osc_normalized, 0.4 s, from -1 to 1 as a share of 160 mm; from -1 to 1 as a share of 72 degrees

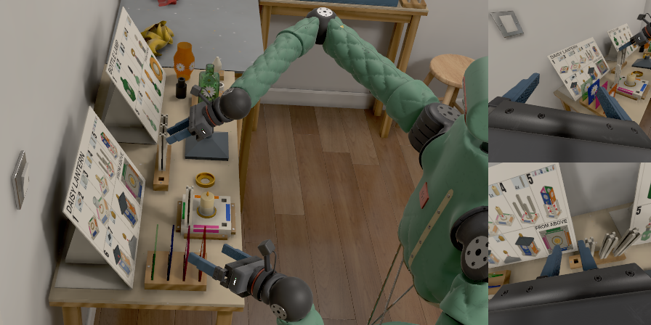R 811 -310 946, 82 -2 -57, -3 -100 0, 32. L 716 230 1038, 74 -67 -11, -64 -63 -43, 110. Camera 801 1238 2115, -10 -77 -63, -99 6 9

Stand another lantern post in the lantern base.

[0.063, -0.240, -0.039, 0.000, 0.000, 0.000, 0.41, 0.001, 0.001, -0.001, 0.000, 0.000, 0.000, -1.00]
